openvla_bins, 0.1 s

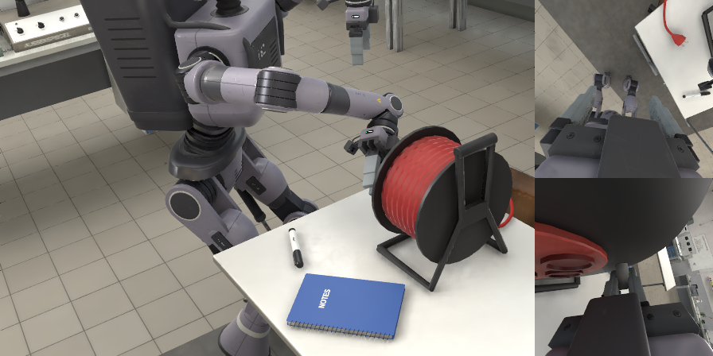R 222 16 1411, -22 82 -52, -56 -55 -62, 19. L 235 -315 1681, 12 85 51, -28 52 -81, 94. Camera 1681, -12 -85 -51

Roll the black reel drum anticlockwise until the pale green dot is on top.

128 128 128 128 128 128 130 128 128 128 128 128 128 255
